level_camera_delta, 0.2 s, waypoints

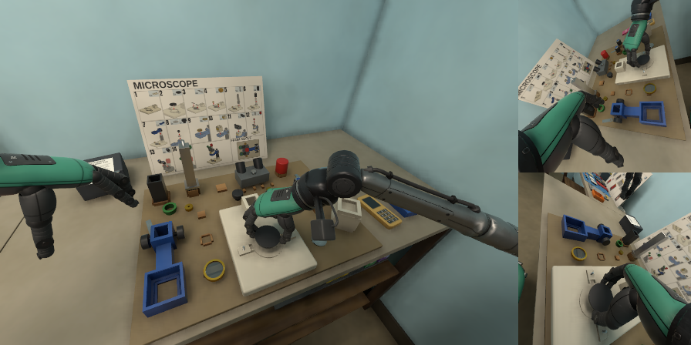R 39 377 264, 0 100 1, -95 0 31, 52, tips 15 13 124, 23 80 126, 6 80 125, -10 42 57, -22 41 52. L -246 261 197, 1 100 -1, -55 0 -83, 96, tips 15 12 123, 21 -106 124, 4 -106 125, -13 -107 122, -28 -104 102. Base. Head -14 26. Camera 438, 3 61 79, 100 -5 0

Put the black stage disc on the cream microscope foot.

R501506498499500500485t501512499i499494500m501494499r500502499l501500500 L500500500500500500500 B500500500 E500500
